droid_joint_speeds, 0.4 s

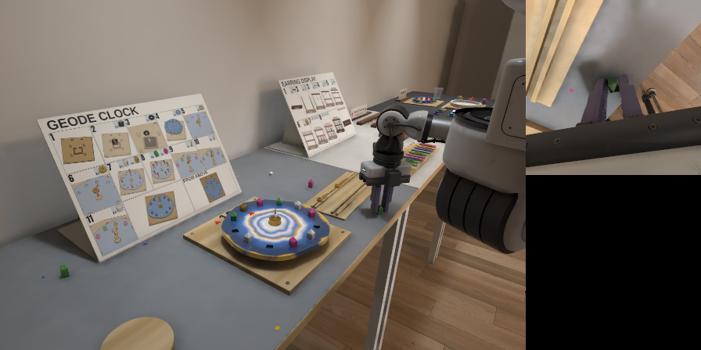R joints 104 89 -88 128 -90 93 -128, 531 -248 20, 0 -1 -100, -48 -88 1, 18. Torso joints 603. Base. Camera 127 479 426, 71 -59 -38, -64 -77 1

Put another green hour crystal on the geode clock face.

[0.00, 0.02, 0.04, 0.01, 0.04, 0.02, 0.01, 1.00, 0.000, 0.000, 0.000, 0.000]
